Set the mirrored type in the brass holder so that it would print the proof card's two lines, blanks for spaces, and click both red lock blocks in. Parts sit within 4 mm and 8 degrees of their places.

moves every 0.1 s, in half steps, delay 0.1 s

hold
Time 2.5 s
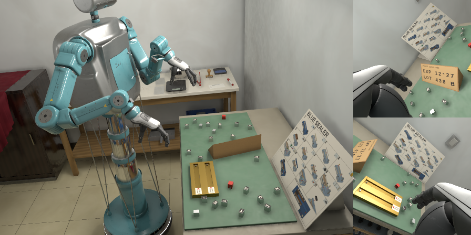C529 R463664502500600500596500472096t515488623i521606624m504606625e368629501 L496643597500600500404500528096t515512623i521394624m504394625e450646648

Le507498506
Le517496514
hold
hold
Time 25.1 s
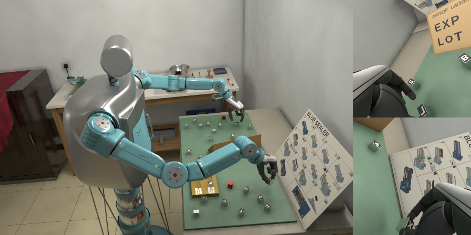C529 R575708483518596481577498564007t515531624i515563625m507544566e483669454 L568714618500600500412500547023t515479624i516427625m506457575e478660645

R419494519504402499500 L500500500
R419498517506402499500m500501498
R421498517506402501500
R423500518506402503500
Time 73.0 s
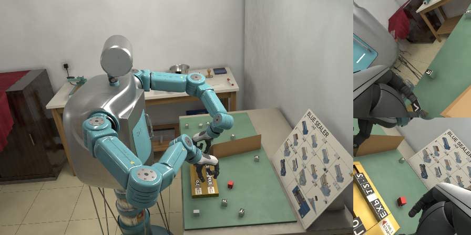C529 R518701481500600498594501534022t516521624i515573625m506543573e466641410 L513708538495600502596505471007t515469624i516438625m507456567e512643589

R573504423502446500500e488462488 L524510447500460512500
R566514434502454500500 L515514466501474508500
R557526441500458500500 L509514479499482504500m500499498
R555540439500458500500 L506508489500490502500
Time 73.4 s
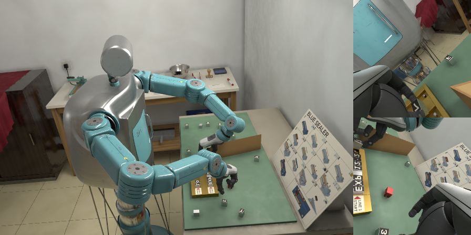C529 R533702465500600499575501566023t515521624i515573625m506544574e461633406 L517710528486599501599514497007t515469624i516438625m507456565e511646578

R550550444500462500500
R538550461500472498500
R521540479500482498500
R507520491
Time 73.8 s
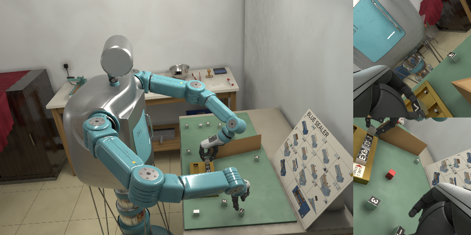C529 R543712455500600500557500582023t515521624i515573625m506544574e467641411 L518711527486599500599514500008t515469624i516438625m507455563e510647577

hold
R500500498
hold
L500504500
L502516500500496502500
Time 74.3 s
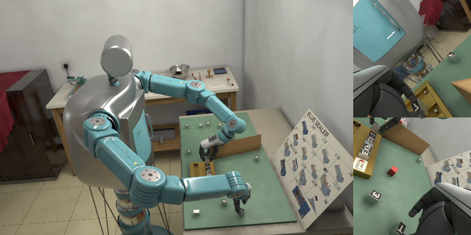C529 R543714455500600500555500583023t515521624i515573625m506544574e468644412 L518711527486599500599514500008t515469624i516438625m507455563e510647577

L502526500498494502500
L502522500
L502514500
R500500500500498500500 L504506501
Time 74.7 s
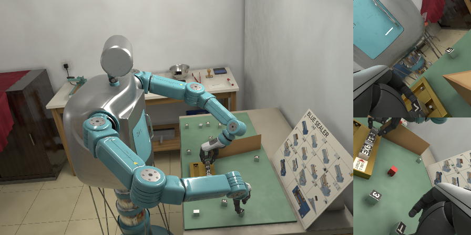C529 R543714455500600500555500583023t515521624i515573625m506544574e468644412 L518715527485599499599515502008t515469624i516438625m507455563e509650577

L504504501500500498500
L500504498502500488500
L496506499501500480500
L494508497499500482500
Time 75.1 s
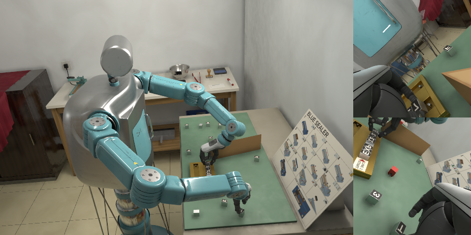C529 R543714455500600500554500584023t515521624i515573625m506544574e468644412 L518716527491600500600509502007t515469624i516437625m507455563e509650577

L495508495500500486500
L497504492
L499500492
L499500494
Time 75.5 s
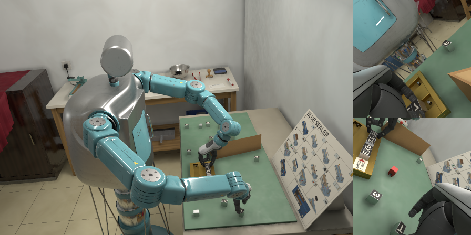C529 R543714455500600500554500584023t515521624i515573625m506544574e468644412 L518717525499600500600501502008t515469624i516438625m507455563e510649581

hold
hold
R500520498500502500500i500499500 Lt502485495i502515495
R500538498500504500500t499506500i500494500 L500498500t501493498i501507498
R500534500t500511500i501488500 Lt500501500i500499500
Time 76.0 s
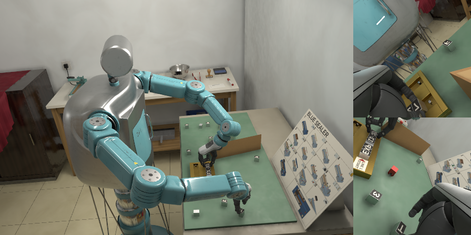C529 R543715455500600500555500584023t515521624i515573625m506544574e468644412 L518717525499600500600501502008t516469624i516438625m507455563e510649580

R502516500500502500500t500511500 L500498498
Rt500502500i500497500 Lt500502500i500498500
Rt501507498i501493498m500500498 L500496500t500502500i500498500
Rt501514496i502486495m500500497 L500486500t500504500i500496500e503484505
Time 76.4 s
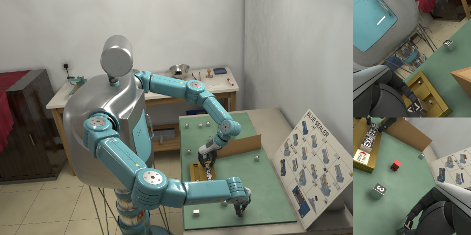C529 R543720455500600500556500583010t515529624i516564626m506544574e468647413 L518717525499600499600501502011t516471624i516435625m507455563e510649580

R500496500t502518494i503482493 L497472506500498500500t499507500i499493500m500501505
R500484500i502483494m500500497 L489454535500486500500m500500506
R497468504500496500500t501518494i502483494m500500497 L476444569500476500500t499505500m500500506
R485448518500478500500m500500497e501474494 L468450597500468500500i500498500m499500506e494466643
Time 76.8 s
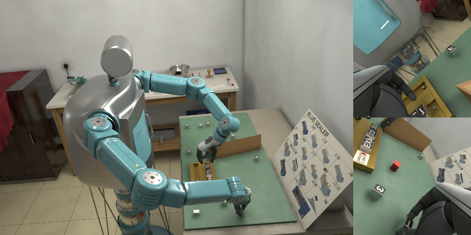C529 R543718454500600500556500583007t516531624i516562625m506544571e468646413 L516711528499600499600501506019t515477624i516429625m507456567e512645586

R473438537502456498500m500500497e504474499 L465462610500462500500i500499500m499501505e475470652
R459454551504436499500m500500497e515490510 L466470616500460502500e457476651
R451478562504422501500e525506524 L471476619500460502500m500500502e440480643
R448494566506414501500m500500497e535514535 L477484622502458502500e427484633
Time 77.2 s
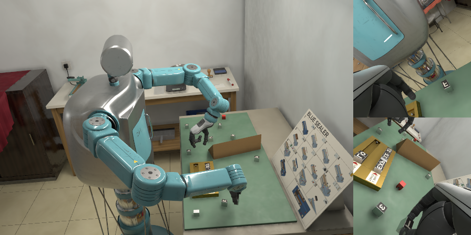C529 R538707461501600502530498595007t515531624i515562625m506544568e469642413 L510702550500600499595500532022t515479624i516427625m506457573e507638618

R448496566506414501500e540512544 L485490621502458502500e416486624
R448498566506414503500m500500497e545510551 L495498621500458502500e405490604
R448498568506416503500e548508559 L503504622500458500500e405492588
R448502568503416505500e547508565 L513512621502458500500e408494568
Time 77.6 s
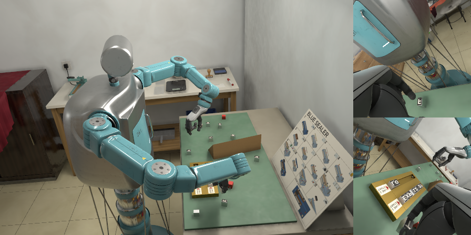C529 R526706476498600506467494594007t515531624i515562625m506544565e477644421 L506699576500600499580501560023t515479624i516427625m506456574e489635644

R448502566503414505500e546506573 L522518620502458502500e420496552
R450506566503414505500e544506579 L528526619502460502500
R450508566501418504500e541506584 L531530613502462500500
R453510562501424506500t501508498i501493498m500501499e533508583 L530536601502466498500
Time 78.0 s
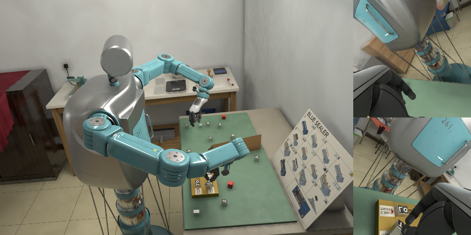C529 R516706488493600506422490562000t515538622i517555622m506544563e487646436 L510702599500600499560501580023t515479624i516427625m506456574e471634656

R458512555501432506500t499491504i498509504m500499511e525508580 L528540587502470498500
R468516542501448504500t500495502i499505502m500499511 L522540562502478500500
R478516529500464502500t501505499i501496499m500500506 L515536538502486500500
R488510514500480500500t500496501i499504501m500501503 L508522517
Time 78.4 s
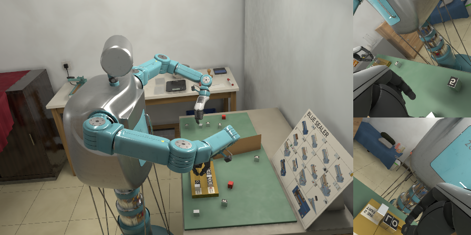C529 R506709502486599501401486509000t515537623i516557624m506543571e492648453 L516711621500600499538501593023t515479624i516427625m506456574e467635658

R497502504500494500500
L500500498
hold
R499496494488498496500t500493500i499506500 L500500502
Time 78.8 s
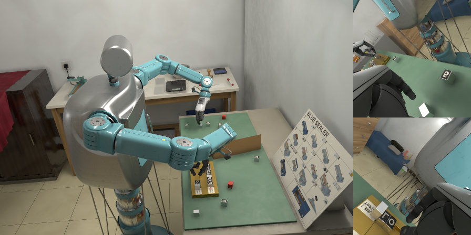C529 R504710503486599500401486500002t515534624i516560625m506544574e493648456 L517714623500600500536500593023t515479624i516427625m506456574e468636658

R496492483469496492500t500488500i499512500
R496488473449496489500
R493488465435496487500i500507500e512472544
R495490465435498487500e511466550
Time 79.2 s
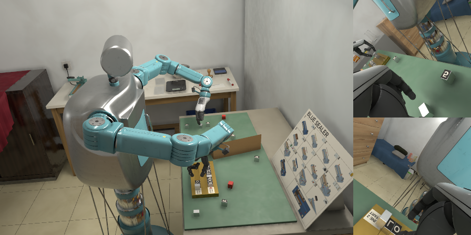C529 R504709499491597479400491500017t515524624i515569625m506544574e494646459 L517714623500600500536500593023t515479624i516427625m506456574e468636658

R496496471447498489500e508476546
R499510482467500491500e502502531
R499528492486500496500e494530513
R498536498e493540507
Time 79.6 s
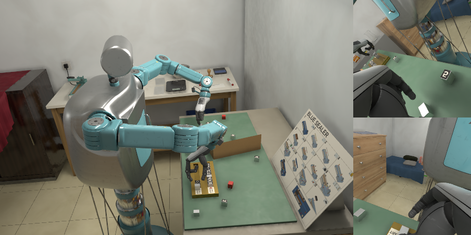C529 R504708492499583444400500501021t515522624i515572625m506544574e496642468 L517714623500600500536500593023t515479624i516427625m506456574e468636658

R500532500e493534505
R500522500e495524503
R500512500500500500500e496516499
Re498512500
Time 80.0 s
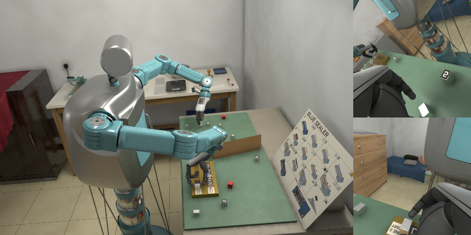C529 R503714491499582443400500501021t515522624i515572625m506544574e494649469 L517714623500600500536500593023t515479624i516427625m506456574e468636658

R500502500
hold
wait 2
Rt500505500i500495500
Rt500511500i500490500
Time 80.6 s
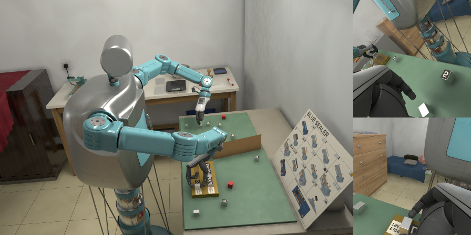C529 R503715491499582443400500501021t515522624i515572625m506544574e494650469 L517714623500600500536500593023t515479624i516427625m506456574e468636658

Rt500503500i500498500
Rt501509498i501492498m500500498
Rt500501500i500497500m500500501
Rt500502501m500500501
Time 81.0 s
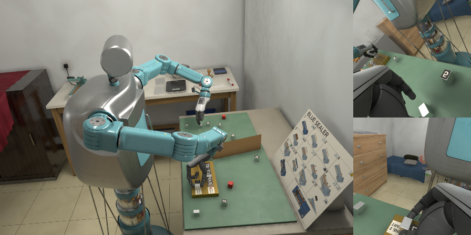C529 R503715491500582443400500501011t515529624i515565625m506544574e494650469 L517714623500600500536500593023t515479624i516427625m506456574e468636658

Rt500502500i500498500m500500501
Rt501510497i501491497m500500497
Rt502517494i503484494
R500500500m500500497
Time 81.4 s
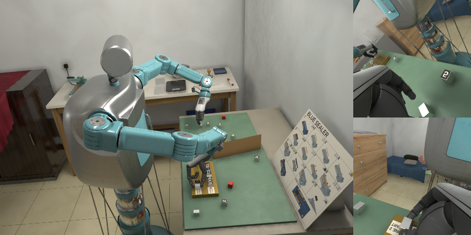C529 R503715491500582443400500501009t515530624i515563625m507544574e494650469 L517714623500600500536500593023t515479624i516427625m506456574e468636658

R500490500t502518494i503483494m500500497
R500474500m500500497e506472497
R504464488516508498500m500500497e508456457
R511464467547524496500m500500497e497458389
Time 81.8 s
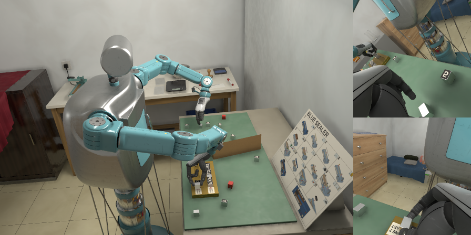C529 R503713491500582443400500501007t515531624i516562625m507544569e494648468 L517714623500600500536500593023t515479624i516427625m506456574e468636658

R513472447570536494500e472472337
R515482437581540487500m500500497e440492320
R513492437584540479500e411516326
R510500439581542473500m500500497
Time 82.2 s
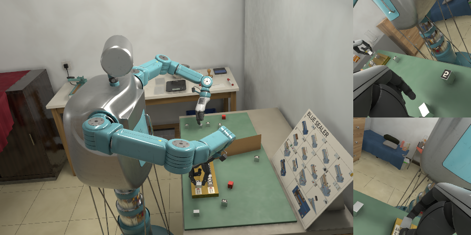C529 R506707484497599485403500523007t515531624i516562625m507544566e488642438 L517714623500600500536500593023t515479624i516427625m506456574e468636658

R509508439577542466500
R509516439574542462500
R506526442568540459500m500501499
R505538450558536458500
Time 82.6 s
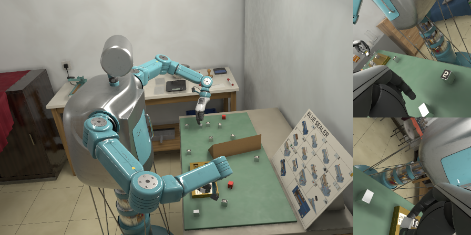C529 R509708473524589539415500553007t515531624i516562625m507544564e462649409 L517714623500600500536500593023t515479624i516427625m506456574e468636658

R503544462544528462500
R504544472530520472500
R502540484517512482500
R501536494e485532508
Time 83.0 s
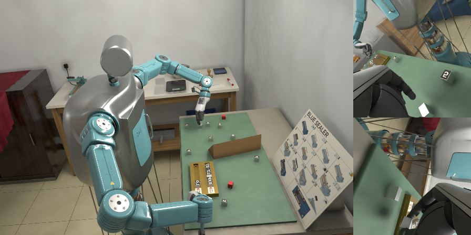C529 R511716465555561557428499570007t515531624i516562625m507545563e443656402 L517714623500600500536500593023t515479624i516427625m506456574e468636658

R500528500e492532511
R498520502500500500500e497522510
R500510502e499510506
R500504500
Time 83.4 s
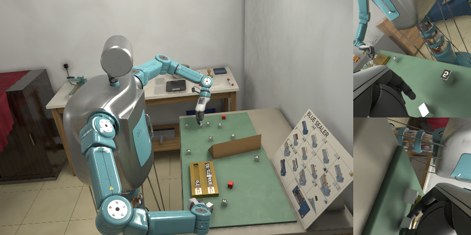C529 R511722464558557557430500571007t515531624i516562625m507545563e441662404 L517714623500600500536500593023t515479624i516427625m506456574e468636658

hold
hold
Rt501513496i501487496
Rt500505499i500495499
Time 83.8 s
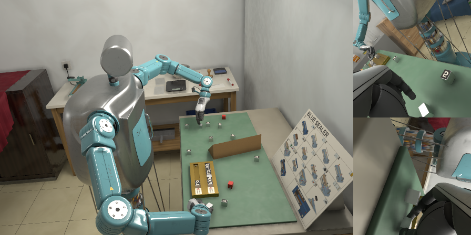C529 R511722464559557557430500571007t515531624i516562625m507545563e441662404 L517714623500600500536500593023t515479624i516427625m506456574e468636658

Rt500499500i500501500
Ri501501500
Rt500498500i501502500
Rt500498500i500502500
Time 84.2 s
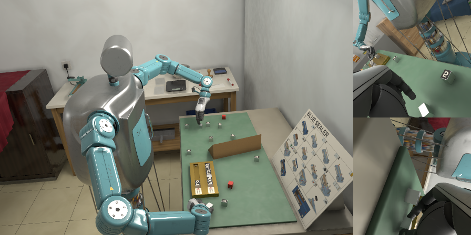C529 R511722464559557557430500571010t515530624i515564625m507545563e441662404 L517714623500600500536500593023t515479624i516427625m506456574e468636658

Rt500494500i500506500m500500502
Rt500493500i499507500m500499505
Rt500494500m500498507
Rt500496500m500499508
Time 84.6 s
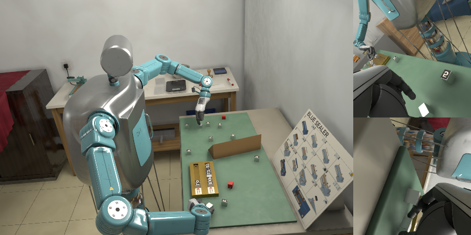C529 R511722464559557557430500571017t515525624i516570625m507545565e441662404 L517714623500600500536500593023t515479624i516427625m506456574e468636658

R498498500
R493488493m499500504
R488476488e479494491
R482466483e471494488
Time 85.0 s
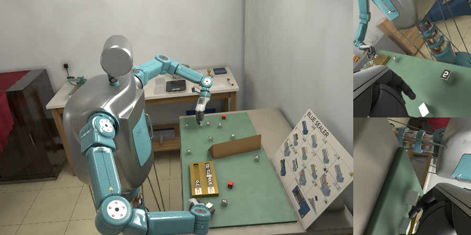C529 R511721464559557557430500571022t515521624i515572625m507543573e440661404 L517714623500600500536500593023t515479624i516427625m506456574e468636658

R482464483e471490488
R489476488
hold
hold
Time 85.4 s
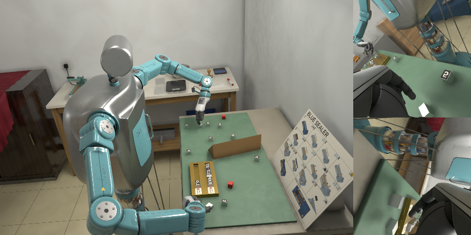C529 R507715461559558557430501571022t515521624i515573625m506543574e435659401 L517714623500600500536500593023t515479624i516427625m506456574e468636658

hold
R508470497492502501500
R517440494482506501500t501505500i501495500
R527416494467520504500t500501500i500499500
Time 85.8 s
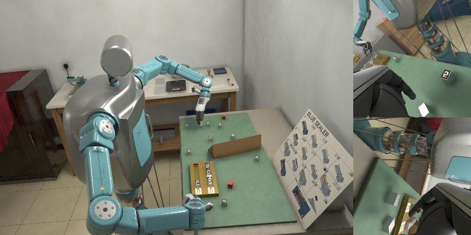C529 R509710460559560554431503572022t515521624i515573625m506543574e435658401 L517714623500600500536500593023t515479624i516427625m506456574e468636658

R535408495457538506500t501506499i501494499
R533422496462554509500t500498500i499502500
R528444502472566510500
R521462507480574511500
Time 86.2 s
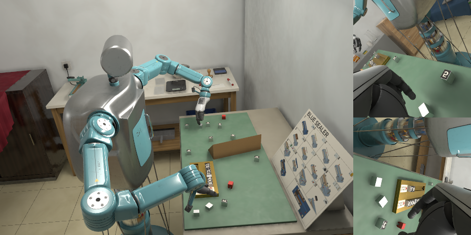C529 R515694458566574516455522586017t515524624i516570625m506543574e435647397 L517714623500600500536500593023t515479624i516427625m506456574e468636658

R517478510488580511500
R514492512497584508500
R512502514501588504500
R508508515504590501500
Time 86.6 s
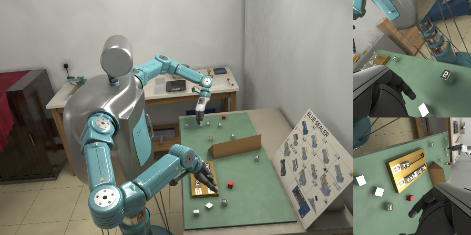C529 R519690458557578472508528596021t515522624i515572625m506543574e440647399 L517714623500600500536500593023t515479624i516427625m506456574e468636658

R505516519507594495500
R505522519507598491500
R503528519506600487500
R501532518502598484500
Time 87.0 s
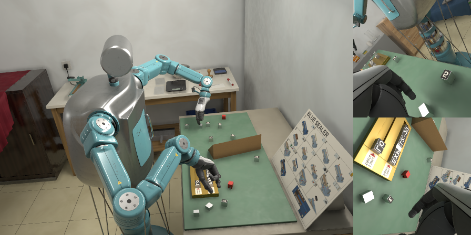C529 R519694461529578445569523569021t515522624i515572625m506543574e452658407 L517714623500600500536500593023t515479624i516427625m506456574e468636658

R500526516500578488500
R499518510497548494500
R499512506497530495500
R497512504499526496500
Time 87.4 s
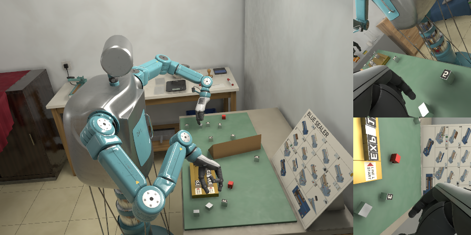C529 R518699464505576436595516527021t515522624i515572625m506543574e463670422 L517714623500600500536500593023t515479624i516427625m506456574e468636658

R499512504499526496500
R501512510499522496500e537472513
R501512508499522496500e561416496
R500512502498528498500e569398499
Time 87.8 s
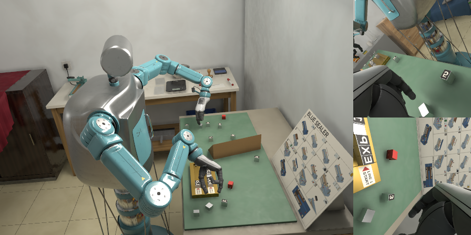C529 R517701466497576435599513510021t515522624i515572625m506543574e468671427 L517714623500600500536500593023t515479624i516427625m506456574e468636658

R500518502498540498500e573394526
R499522506497550495500e573404553
R501522506493554493500e561426567
R499528508493560493500e550452578
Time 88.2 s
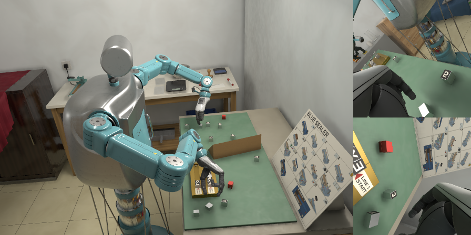C529 R517705466479574436597509479021t515522624i515572625m506543574e484649432 L517714623500600500536500593023t515479624i516427625m506456574e468636658

R499534510491570493500e541474584
R499534510491568493500e529492579
R499530508493552495500e518498561
R499532504496532497500e508504542
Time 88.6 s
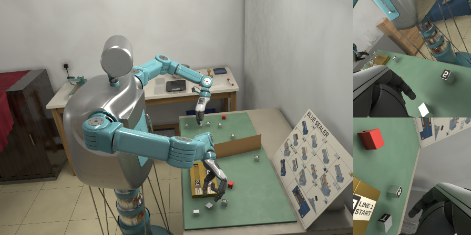C529 R516712468454571447577501436021t515522624i515572625m506543574e493642449 L517714623500600500536500593023t515479624i516427625m506456574e468636658

R498540502498514500500e502516527
R500540500
R500532500
R500522500
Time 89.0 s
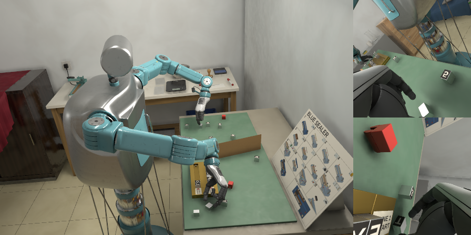C529 R515720469449570451570500428021t515522624i515572625m506543574e494645456 L517714623500600500536500593023t515479624i516427625m506456574e468636658

R500512500
hold
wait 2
Rt500505501i500495500
Rt500510500i500489500
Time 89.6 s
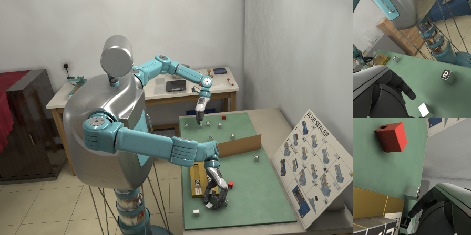C529 R515722469449571450570500429021t515522624i515572625m506543574e493647457 L517714623500600500536500593023t515479624i516427625m506456574e468636658

Rt500503500i500496500
Rt500506499i501494499
Rt500501500i500497500
Rt500503500i500496500
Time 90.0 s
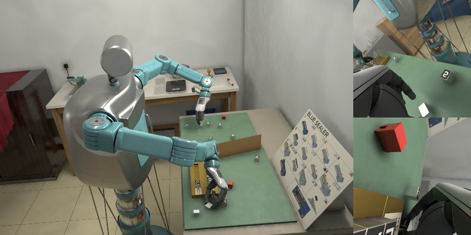C529 R515722469449571451570500429011t515528624i515565625m506543574e493647457 L517714623500600500536500593023t515479624i516427625m506456574e468636658

Rt500501500i500499500
Rt501508498i501492497m500500498
Rt501515495i502485494m501500497
Rt502517494i503483494
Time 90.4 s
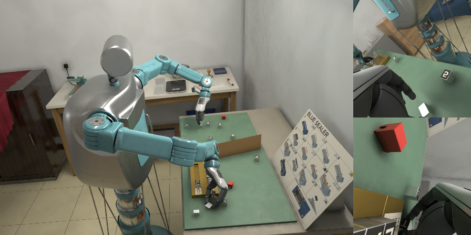C529 R515722469449571451570500429009t515529624i516563625m506543573e493647457 L517714623500600500536500593023t515479624i516427625m506456574e468636658

R500492500t502518494i503483494m500500497
R500474500m500500497
R498460498514500486500t501517495m500500497e500460460
R493454491538500461500m500500497e488426412
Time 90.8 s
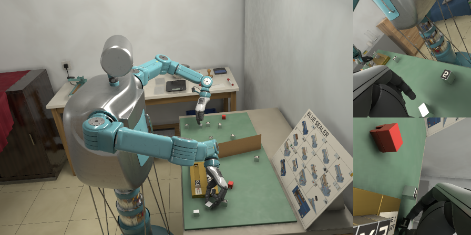C529 R515719469449571451570500429007t516531623i516562625m506543570e493646456 L517714623500600500536500593023t515479624i516427625m506456574e468636658

R486458484556500443500
R482470481568500433500m500500497
R482484483572500429500
R482498485573500427500
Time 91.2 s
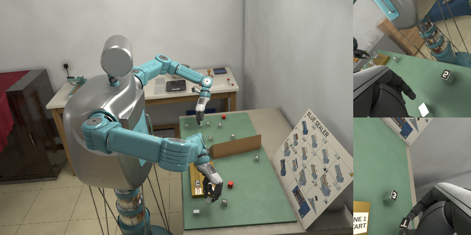C529 R514712467483597482570499429007t515531624i516562625m507543566e486634431 L517714623500600500536500593023t515479624i516427625m506456574e468636658

R480510487570502431500m500501498
R481516489565502436500e355574407
R486520488554500445500e365574437
R490520486538500457500e398554464
